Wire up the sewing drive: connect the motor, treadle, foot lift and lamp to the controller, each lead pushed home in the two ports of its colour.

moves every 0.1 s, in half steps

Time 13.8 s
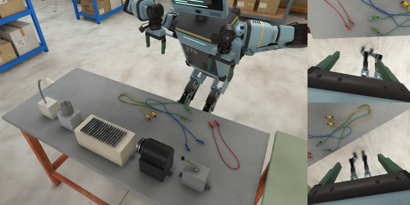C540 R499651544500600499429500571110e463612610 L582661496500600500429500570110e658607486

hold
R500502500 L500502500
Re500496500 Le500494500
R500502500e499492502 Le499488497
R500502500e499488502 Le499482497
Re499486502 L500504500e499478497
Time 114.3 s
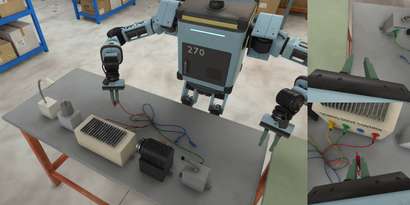C540 R441695475499594466400500503010e440644571 L610683392474591468422500563032e692623445

R414528499499538502500
R413524501499536502500
R413518501500536500500
R417512502500536500500
R423508502501532503500
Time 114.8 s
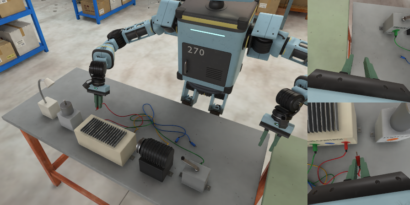C540 R417701475488594468407500537010e441646568 L610683392474591468422500563032e692623445

R441502501501524503500
R462500500500516500500
R480500502500508500500
hold
hold
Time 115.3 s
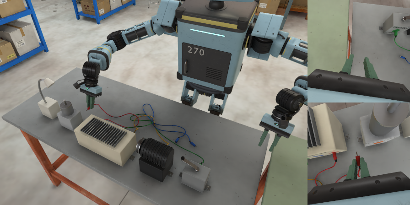C540 R408701476483594471413500549010e441647565 L610683392474591468422500563032e692623445

hold
hold
R490506505
R479514512
R463524522497502501500e499494510
R448534529
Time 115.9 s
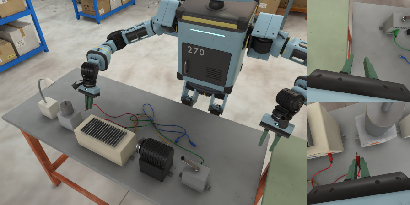C540 R404704478483594470413500549010e441647566 L610683392474591468422500563032e692623445

R442538536
R445538532499500502500
R452524512
R463514492
R477506482
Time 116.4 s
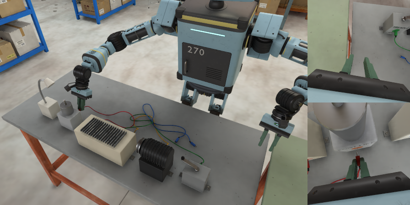C540 R390712483482593469413500549010e441649564 L610683392474591468422500563032e692623445

R485502480500500500500
R489498482
R491496482
R492496485
hold
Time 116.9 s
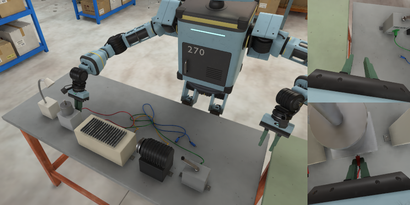C540 R388712480483594471413500549010e442650557 L610683392474591468423500563032e692623445

hold
R490498484495500503500
R487498477
R485500474
R484500472494500504500
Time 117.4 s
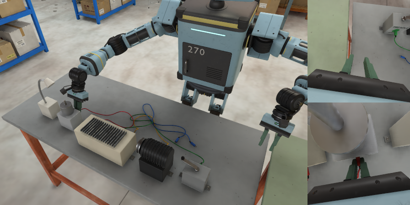C540 R387712479484594471413500549011e442650555 L611683392473591467423500563032e692623445

R482500471
R484500472
R487500477
R489500482494502504500
R492500487
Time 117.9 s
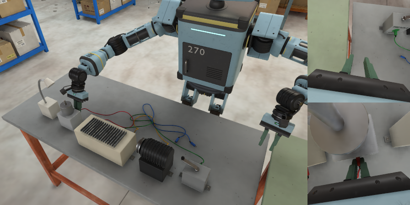C540 R387712479484594471413500549011e442650555 L611683392474591467422500563032e692623445

R495500490
hold
hold
hold
R495498490497500501521
hold
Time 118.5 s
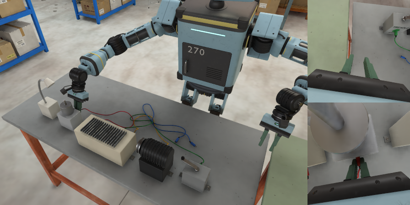C540 R387712479483594470413500549012e442650556 L611683392474591468422500563032e692623445

hold
hold
R500500500
hold
hold
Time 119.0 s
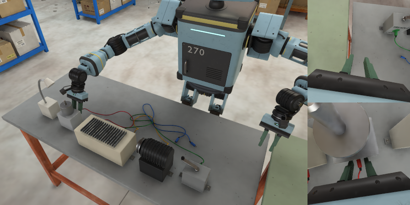C540 R386712478482594469413500549032e442650555 L610683392474591468422500563032e692623445

R503486505
R508468513
R517450533
R533446547
R560460541
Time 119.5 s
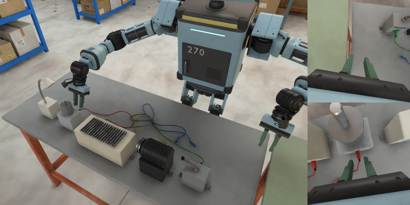C540 R390703484482593469413499550032e440645566 L610683392474591468422500563032e692623445

R589484519
R602500492500498500500
R602504471e501500504
R602506460501498498500
R602504458
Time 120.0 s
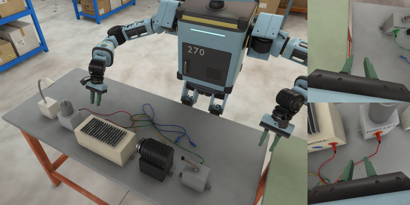C540 R416702481482593469413499549032e441643573 L610683392474591468422500563032e692623445

R602506458
R600504459
R600504457
R600506457
R600506457501498498500
